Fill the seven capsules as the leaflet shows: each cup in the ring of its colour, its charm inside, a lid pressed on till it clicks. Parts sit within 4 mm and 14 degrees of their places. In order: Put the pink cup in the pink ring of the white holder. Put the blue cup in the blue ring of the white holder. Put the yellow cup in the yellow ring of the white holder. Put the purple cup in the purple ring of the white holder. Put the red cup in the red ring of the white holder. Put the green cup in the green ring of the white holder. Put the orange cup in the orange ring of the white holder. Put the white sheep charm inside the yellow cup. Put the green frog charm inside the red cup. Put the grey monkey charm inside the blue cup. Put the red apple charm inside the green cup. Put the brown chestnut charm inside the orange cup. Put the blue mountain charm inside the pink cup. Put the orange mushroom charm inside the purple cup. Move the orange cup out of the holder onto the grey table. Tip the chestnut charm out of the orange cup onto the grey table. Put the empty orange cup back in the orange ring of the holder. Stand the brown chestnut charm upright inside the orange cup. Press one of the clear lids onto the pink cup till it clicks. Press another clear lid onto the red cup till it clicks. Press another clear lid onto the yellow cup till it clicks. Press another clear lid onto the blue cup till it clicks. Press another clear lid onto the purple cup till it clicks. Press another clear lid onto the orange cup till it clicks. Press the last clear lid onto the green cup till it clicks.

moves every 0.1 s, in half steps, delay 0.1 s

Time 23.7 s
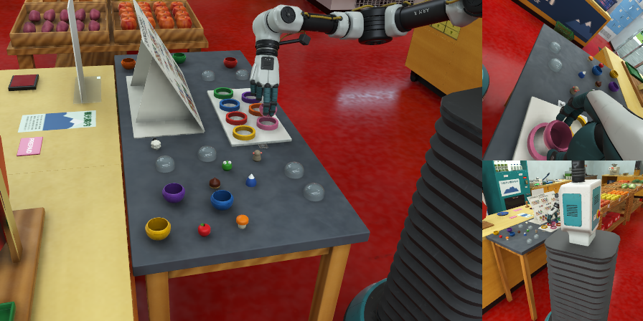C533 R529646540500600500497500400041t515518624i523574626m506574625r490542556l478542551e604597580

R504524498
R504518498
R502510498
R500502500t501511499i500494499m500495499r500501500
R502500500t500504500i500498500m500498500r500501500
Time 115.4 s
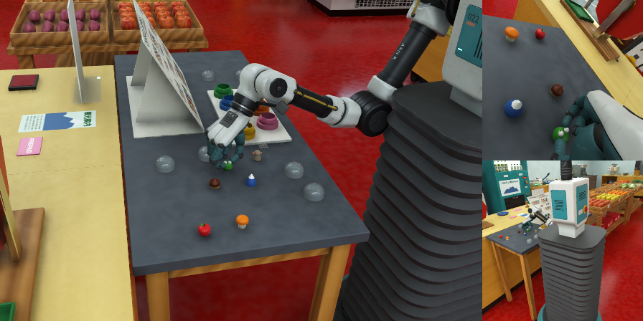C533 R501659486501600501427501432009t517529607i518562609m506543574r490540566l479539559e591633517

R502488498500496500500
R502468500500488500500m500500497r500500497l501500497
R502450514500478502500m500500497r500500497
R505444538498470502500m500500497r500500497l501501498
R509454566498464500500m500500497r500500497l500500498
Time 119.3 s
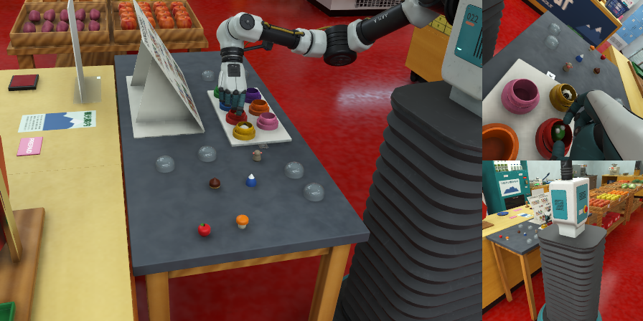C533 R507652545499600501510501401016t518525607i518568608m506545563r491542556l478541551e580610577

R504468486500516500500i498507500m500498507r500499504l500499503
R513470462500524500500i499503500m500498507r500499507l501498506
R523484434500532500500m500500506
R527492414500536500500r499500504l500500503
R527496410498536500500i500499499m500501503l500500502
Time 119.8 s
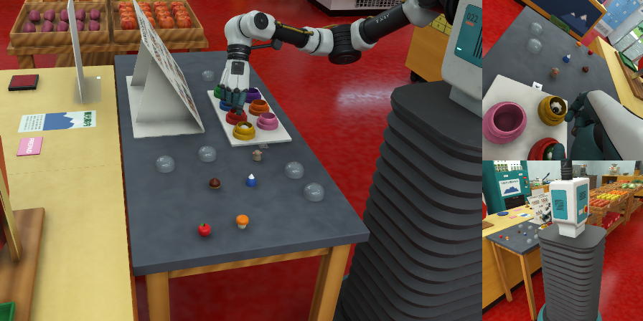C533 R510647534500600501488501401021t517522607i516572608m506543573r490541564l479539558e585612579

R525498410498536500500r500500502l500500502
R525498412500536500500i500499500
R525496410500536500500
R525496410500536500500
R525498412500534500500
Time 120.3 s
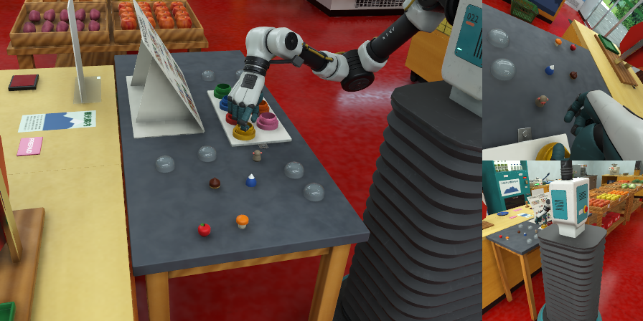C533 R516647511500600500457500410020t517522607i517571608m506544574r490541566l479539559e593628560

R523498420500530500500
R519498438500524500500
R513496458500518500500
R506496478
R504498492
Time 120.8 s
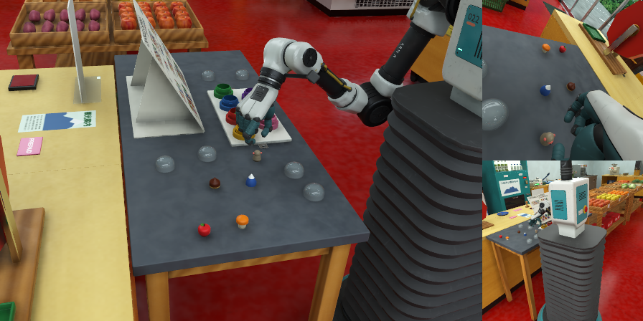C533 R520647497501600499440500420020t517522607i517571608m506544574r490541566l479539559e599637536

hold
hold
hold
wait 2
R500498498
hold
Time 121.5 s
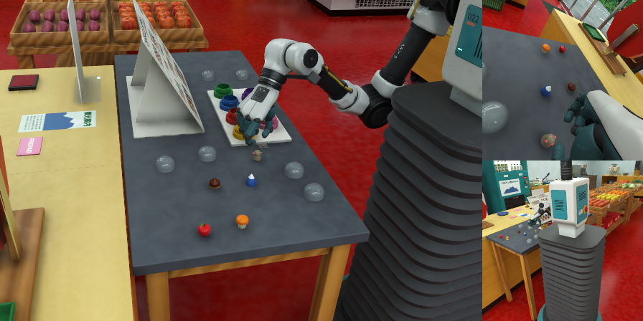C533 R520647497501600499441500420020t517522607i517571608m506544574r490541566l479539559e599637535

hold
hold
R502512498
R502528498502500502500
R502536498
R502532498
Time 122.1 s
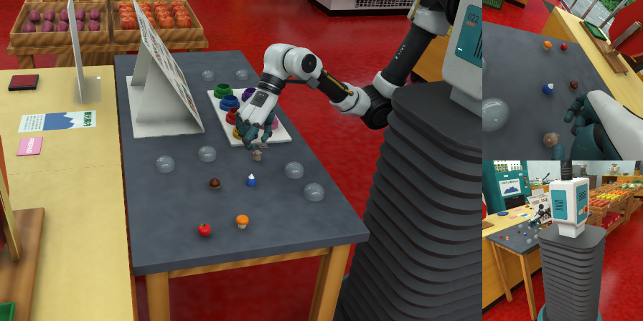C533 R520651497500600500441500419020t517522607i517571608m506544574r490541566l479539559e600637535

R502528498
R502520500t500505500i500495500
R502512500
R502504498i501495500
Ri501495500
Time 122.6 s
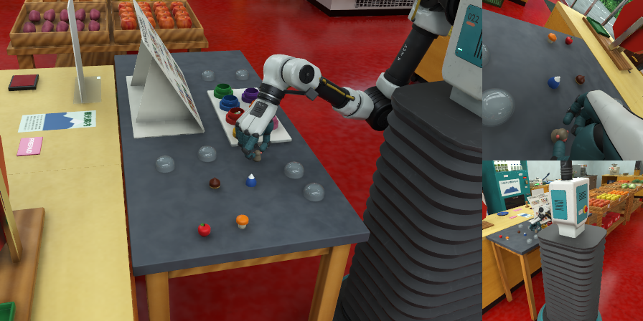C533 R520658497500600500441500419013t517527607i517567608m506544574r490541566l479539559e604638535

Rt501502500i501495500
Ri500495500
Rt500503500i500495500
Rt500504500i501495500
Ri501495500
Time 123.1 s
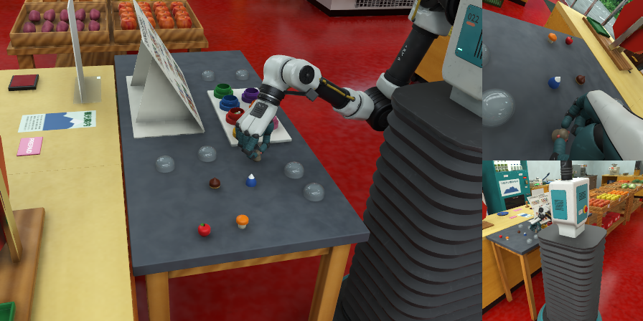C533 R520657497500600500441500420007t518530607i518560609m506544574r490541566l479539559e604638535

R502498500t500500499i500498499
R502490500500506500500t500503497i500496497m500500499r500500499l500500499
R502472500500514500500t500506496i501494496m500500497r500500497l500500497
R498454506500524500500l501500497
R496446520500534500500m500500497r500500497
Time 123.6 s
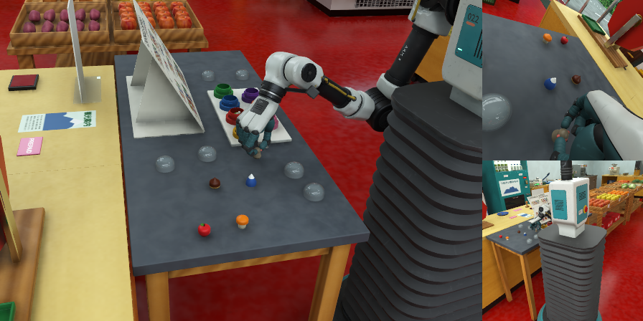C533 R520654498500600500436500423006t518531607i518560609m507544572r490541564l478539557e604638534

R491450540500538500500m500500497r500500497l501501498
R485462560500540500500m500500497l500500498
R481472574502540500500m500500497r500500497l500500498
R481480578500540500500i501492496m500500497l500500498
R483482576500542500500m500500497r500501497l500501498
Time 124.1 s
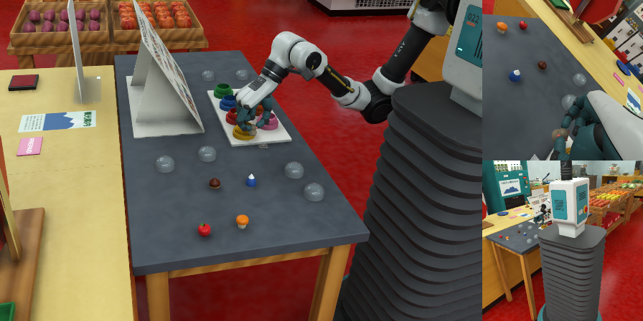C533 R516644513500600500412500453006t518531607i518560609m507544567r491540559l479540554e601636547

R483486572500540500500
R483490572502540500500m500500497r499501498l500501498
R481492572502540502500
R481496574500542500500
R481496576500542500500m500501499r500501499l500501499
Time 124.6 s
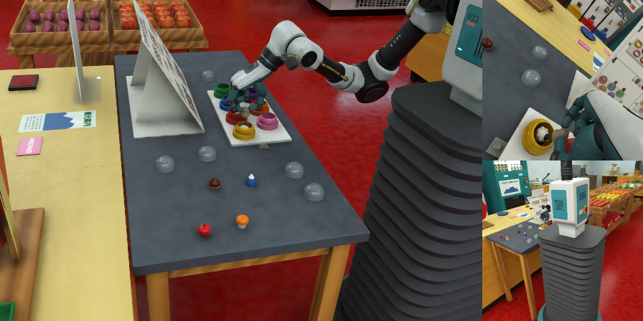C533 R511643532500600500401500487006t518531607i518560609m507544563r490542557l478541551e601629566

R481498576500540500500
R481500576502540502500
R481502576502540500500
R483504576500540500500
R483504574500540500500
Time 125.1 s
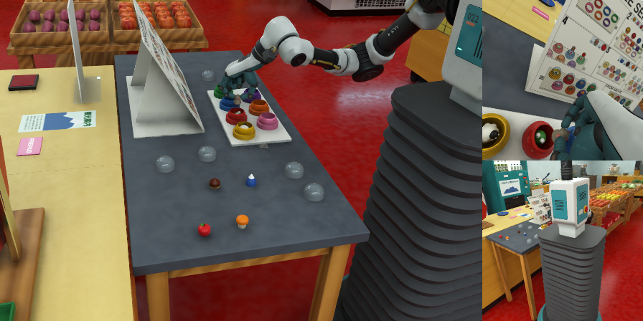C533 R505644552500600500403500522007t518531607i518560609m507545563r490542556l478542551e599619580

R483506572500538500500
R483506562502534500500
R489504546502524500500
R494500526502516500500
hold
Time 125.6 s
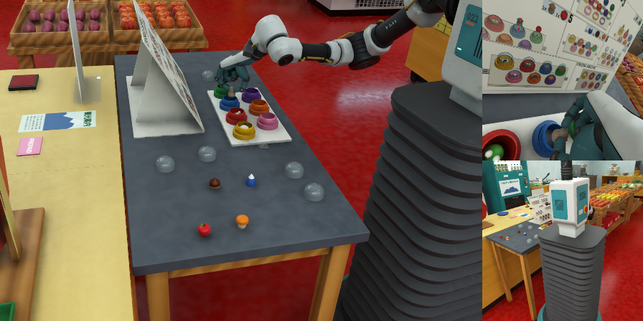C533 R502645566500600500411500546007t518531607i518560609m507545563r490542556l478542551e598615584

hold
hold
R502510496500498502500
R502524496
R502528496
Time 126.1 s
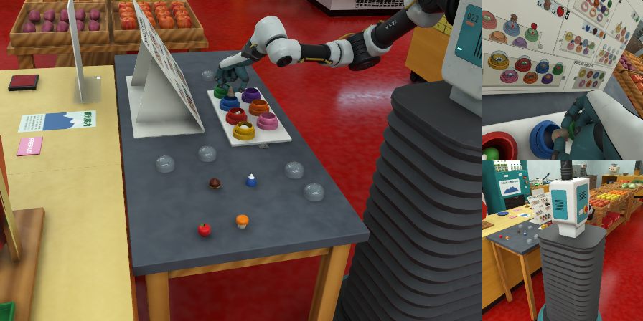C533 R502648566500600500412500547007t518531607i518560609m507545563r490542556l478542551e599616583

R502522496
R502512498
R502504498t499503498i501494496r500501500
R500498498t500501499i501498499r500501500
R500498498t500499500i500501500r500499500
